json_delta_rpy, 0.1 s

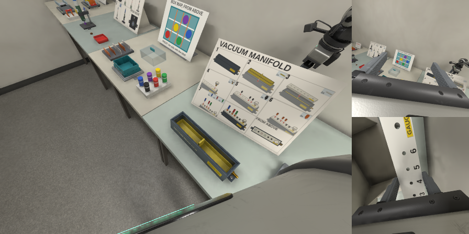R 406 -616 188, 17 4 -98, 42 -90 4, 57. L 427 88 612, 75 -66 -7, -66 -74 -13, 110. Base. Head -18 54. Camera 110 -23 538, 56 -18 -81, -31 -95 0

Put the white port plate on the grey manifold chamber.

{"right": {"position": {"x": 15.8, "y": 11.3, "z": 14.5}, "grip": 0.43}}
